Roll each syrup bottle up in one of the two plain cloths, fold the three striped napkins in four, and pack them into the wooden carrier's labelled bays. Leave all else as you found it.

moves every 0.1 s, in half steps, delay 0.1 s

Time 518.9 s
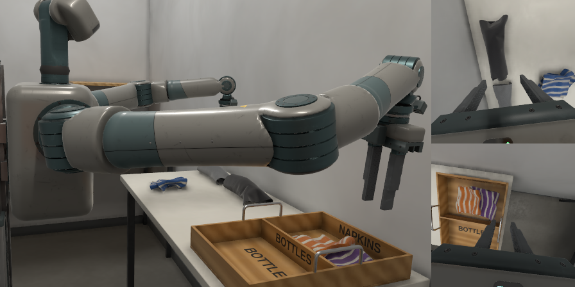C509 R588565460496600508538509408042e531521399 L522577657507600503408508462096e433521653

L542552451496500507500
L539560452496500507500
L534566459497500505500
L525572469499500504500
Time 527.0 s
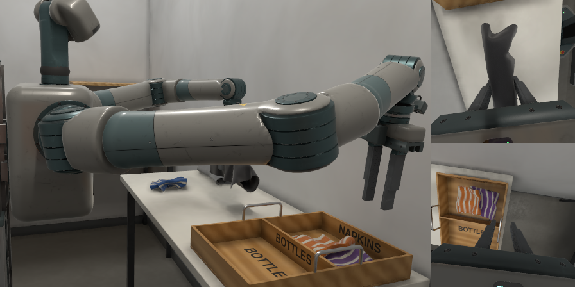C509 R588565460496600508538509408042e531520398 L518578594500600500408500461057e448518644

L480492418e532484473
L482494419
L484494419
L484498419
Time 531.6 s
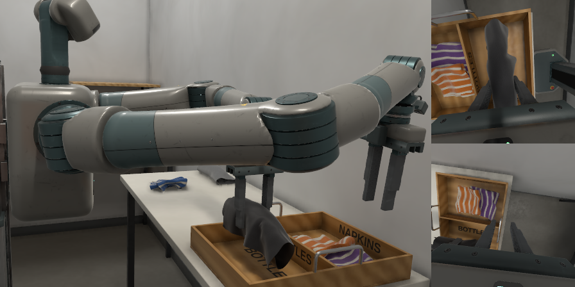C509 R588565459496600508538509408042e531520398 L527589487500600500408500461057e495518566

L498530501
L498532499e502516499
L496534499e502518499
L496532499499502502500e503520497
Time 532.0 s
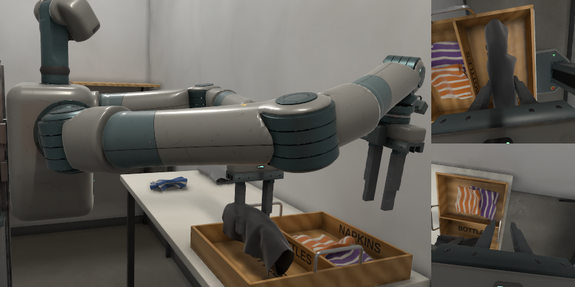C509 R588565459496600508538509408042e531520398 L527593488500600500408501461057e495521566

L496534501e503522497
L496532501e502520501
L496528501e502518499
L496520501e500510500
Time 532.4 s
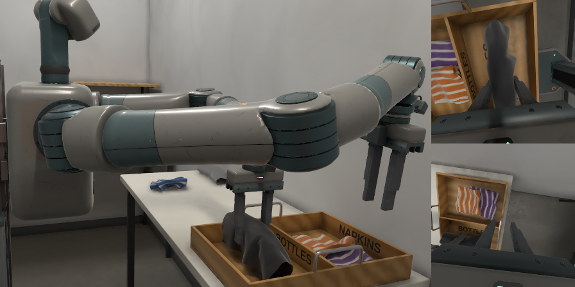C509 R588565459496600508538509408042e531520398 L527600487499600500407500462057e496525566

L496512501
hold
hold
hold
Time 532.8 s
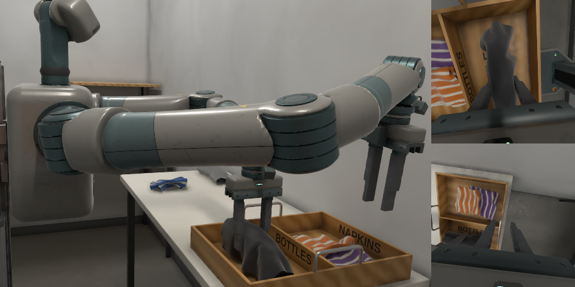C509 R588565459496600508538509408042e531521398 L527602487499600500407500462057e496526566

hold
hold
L498500499
L498504499499498498500
L496508499499498496500
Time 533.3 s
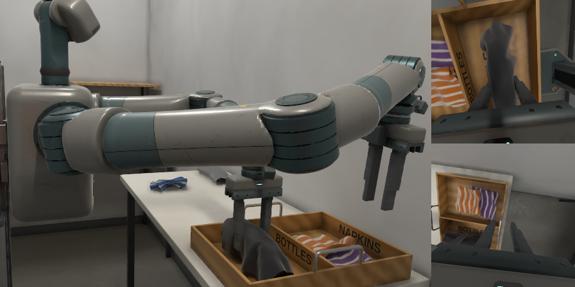C509 R588565459496600508538509408042e531521398 L526603487500600500408500462057e496526566

L496510501502498494500
L494510500502500494500
L494510498502500494500
L492510498
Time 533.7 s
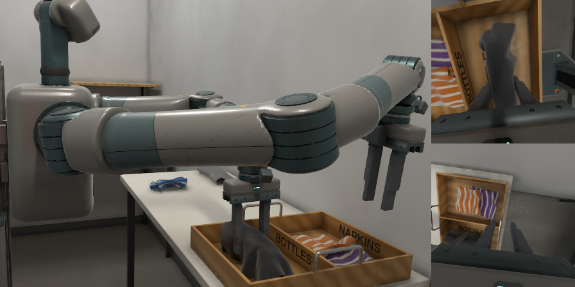C509 R588565459496600508538509408042e531521398 L526605487503600501408503461057e496526566

L490508499501500496500
L488506499502500494500
L486504496
L486502496501500496500
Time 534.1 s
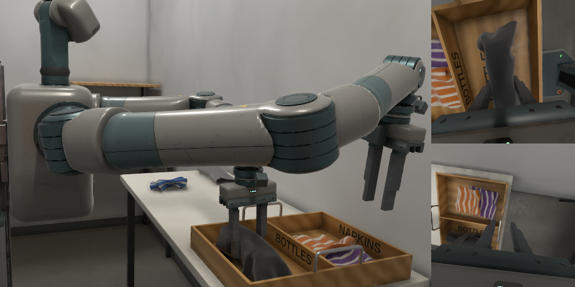C509 R588565459496600508538509408042e531521398 L525607486506600502408506461057e496527566

L487502494503500497500
L486500496503500497500
L486500496502500494500
L486500496502500494500
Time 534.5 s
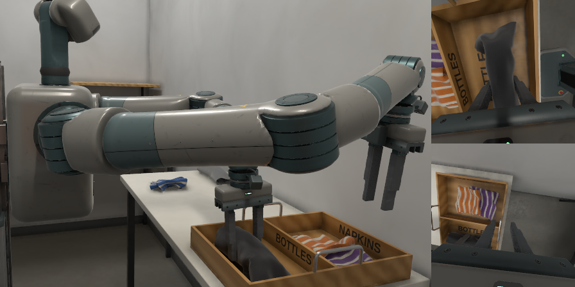C509 R588565459496600508538509408042e531521398 L523607485508600503408508461057e496526564

L485500496
L485500496501500496500
L485500496501500496500
L486500496502500494500
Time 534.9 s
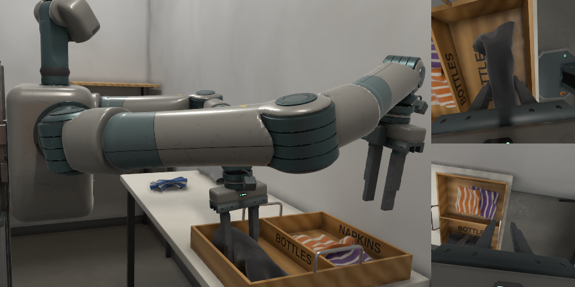C509 R588565459496600508538509408042e531521398 L521608485510599504408511461057e496525564

L488502497
L488504497
L490506497
hold
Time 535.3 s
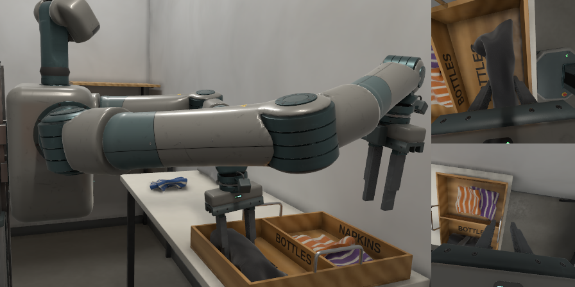C509 R588565459496600508538509408042e531521398 L519609484512599504409513461057e496525563

L496502501
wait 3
L498500501
hold
L498502499
hold
hold
L498502501500500500500
hold
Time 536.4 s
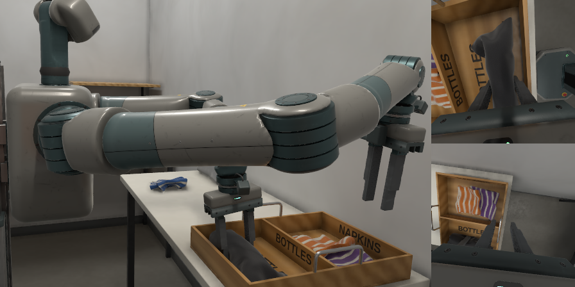C509 R588565459496600508538509408042e531521398 L519609484512599505409512462057e496526563

hold
L498498501
hold
hold
hold
hold
L498498501
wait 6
L498500501500500500510
L498502501
L498504499
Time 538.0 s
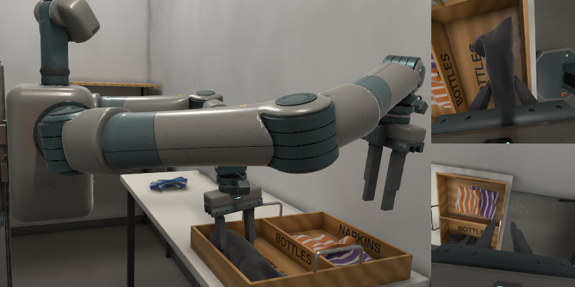C509 R588565459496600508538509408042e531521398 L519609484512599505409512461067e496526563

hold
hold
L498502501500500500490
hold
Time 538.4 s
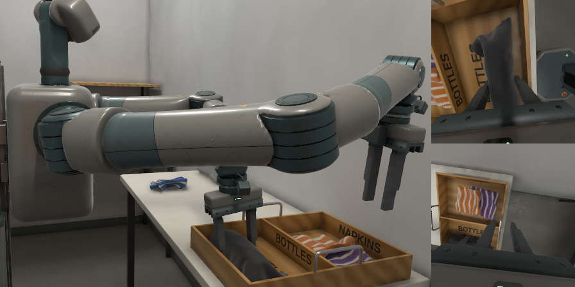C509 R588565459496600508538509408042e531521398 L519610484512599505409512461067e496526563

hold
L498502501500500500506
hold
L499500502500500500511
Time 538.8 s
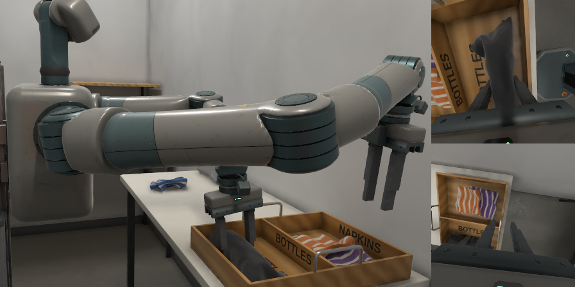C509 R588565459496600508538509408042e531521398 L519610484511599505409512461060e496526563

L501498502
L503498503500500500505
hold
L501498502
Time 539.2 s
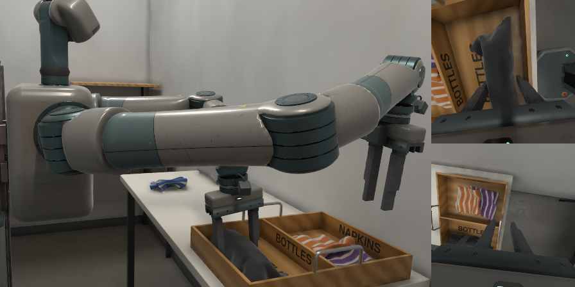C509 R588565459496600508538509408042e531521398 L520610484511599505409512461076e496526563

hold
hold
hold
L498492499498500501500
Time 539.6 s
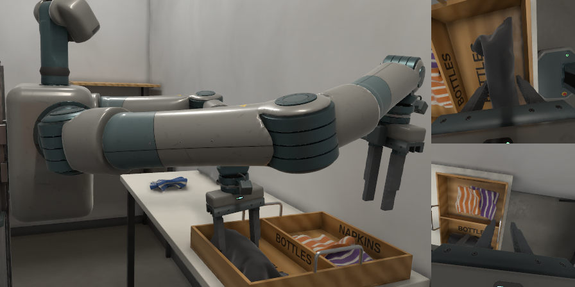C509 R588565459496600508538509408042e531521398 L520609484511599505409512461076e496526563

L498484499497500505503
L498474501496500507500
L496470501496500507506
L496464501496500507500
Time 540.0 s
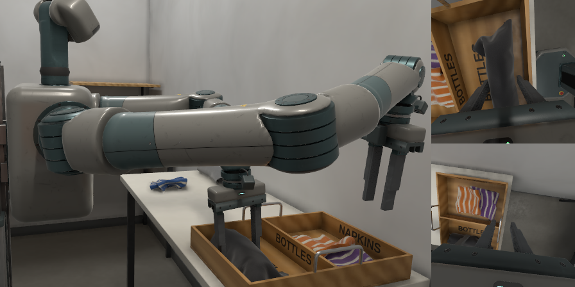C509 R588565459496600508538509408042e531521398 L520606484508600503408508461082e496525564

L496460501496500507503
L498458501498500506500
L498458501499500504500
L499460504
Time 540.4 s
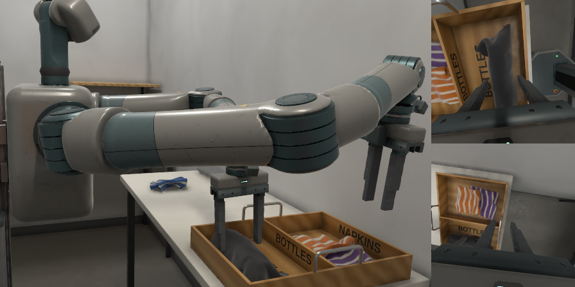C509 R588565459496600508538509408042e531521398 L520599484504600501408504461085e496522565

L500460506499500502504
L502460509
L503460511
L503462513
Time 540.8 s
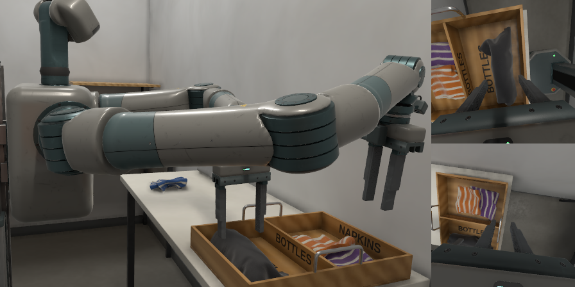C509 R588565459496600508538509408042e531521398 L520593485503600501408503461089e495520566

L502466515500500500504e495474511
L500474515
L501480511
L500488506
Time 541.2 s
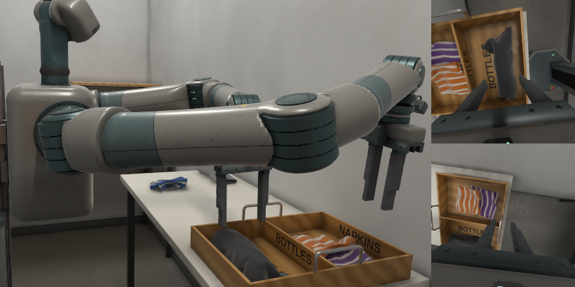C509 R588565459496600508538509408042e531520398 L521587488503600501408503461093e494515568

L499494504
hold
hold
hold
L495492519501500498500
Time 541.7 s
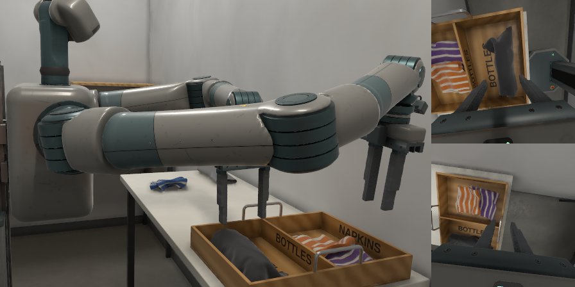C509 R588565459496600508538509408042e531520398 L521586488503600501408503461093e494515569

L492482539
L490472561
L486470577501500498500
L485472587
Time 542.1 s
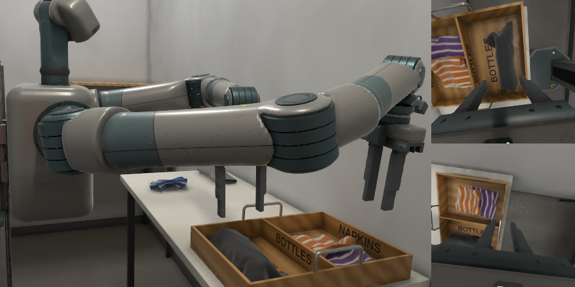C509 R588565459496600508538509408042e531520398 L520583495504600501408504461093e493513574

L484478591502502499500
L486486592e472484584
L486492592502500499500e470488583
L486494593
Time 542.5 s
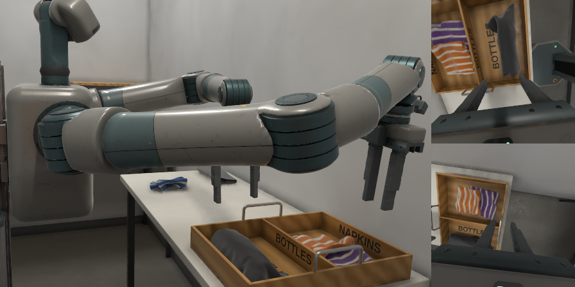C509 R588565459496600508538509408042e531521398 L518579510505600502408506462093e489511588

L485496597501500498500
L484496599501500498500
L486498602
L485498604
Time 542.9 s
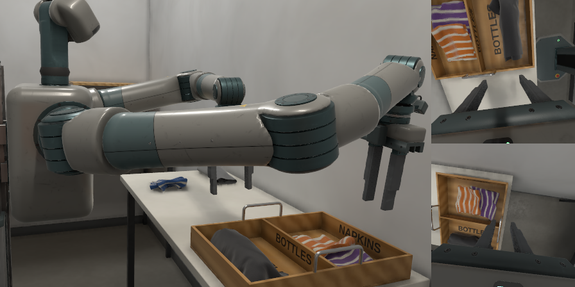C509 R588565460496600508538509408042e531521398 L515578528507600502408507462093e481510607

L486498606
L486498608502500499500e445504583
L486498608e439500583
L486498608
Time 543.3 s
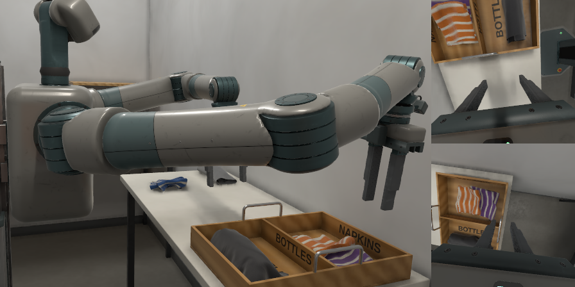C509 R588565460496600508538509408042e531521398 L513578544507600502408508462093e474511618

L486500606
L486500606501500498500
L487502604
L487502604
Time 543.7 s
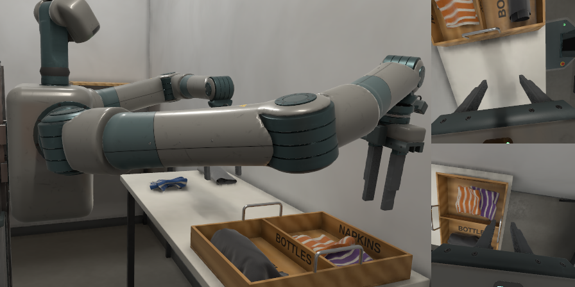C509 R588565460496600508538509408042e531521398 L511577562508600502408509462093e462512631

L489502603502500499500
L490502601e434508553
L492500601e433504549
L491502603502500499500
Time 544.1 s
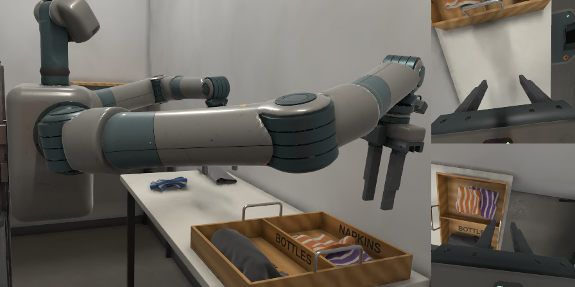C509 R588565460496600508538509408042e531521398 L509578580509600503408509462093e451515642

L491502603
L491504603501498496500
L492504601
L492504601
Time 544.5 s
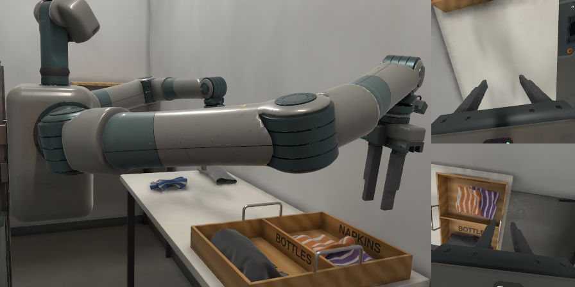C509 R588565460496600508538509408042e531521398 L508578597510599503408511462093e439517649

L492504601502500499500
L493504604
L493506604503500497500e446510523
L494506602e449506520
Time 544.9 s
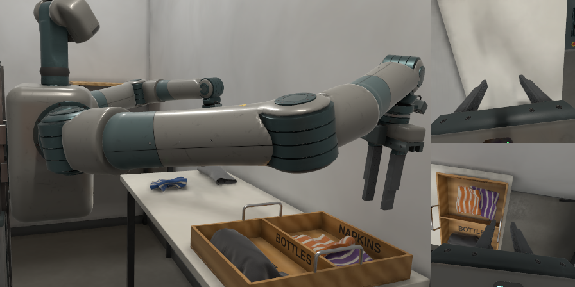C509 R588565460496600508538509408042e531521398 L507578617511599504408512462093e426520656

L494506602
L494506602
L494506602502500499500
L494506600
